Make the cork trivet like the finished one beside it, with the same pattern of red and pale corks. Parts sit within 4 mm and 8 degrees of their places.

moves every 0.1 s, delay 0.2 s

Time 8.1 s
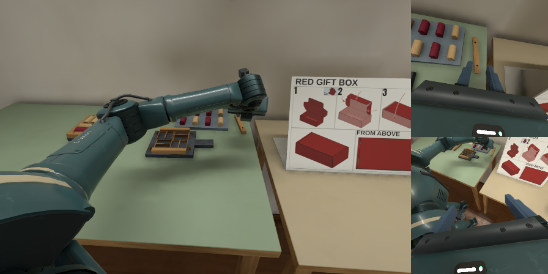C534 R588509235462562569583490555110e616540159 L535581403510568573599500486032e456552342 E534534

L506511516500489500500
L504506510500494500500
L502502505500497500500
L501500503
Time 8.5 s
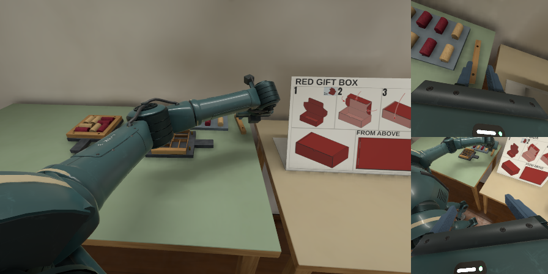C534 R588510235462562569583490555110e616540158 L538587411496568573600501506032e471554340 E534534

L501500501
hold
hold
hold
hold
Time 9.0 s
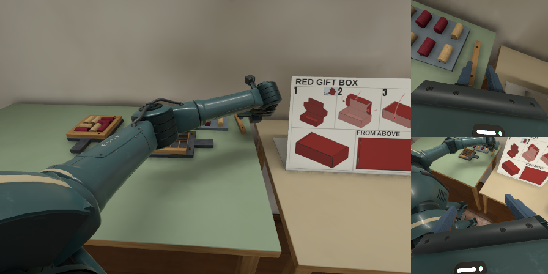C534 R588509235462562569583490555110e616540159 L538587412494568573600500507032e474554340 E534534

L497500507
L494501515
L491502524
L490506528500500499500
L493515520
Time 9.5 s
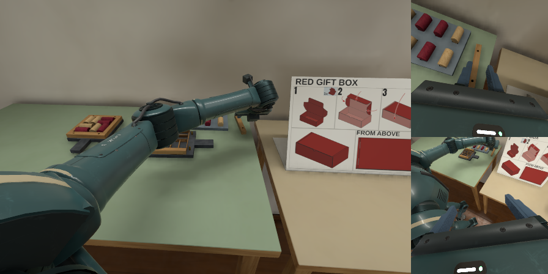C534 R588509235462562569583490555110e616540159 L537587417494568573600500507032e474553340 E534534

L497524508
L500522501
L500514500
hold
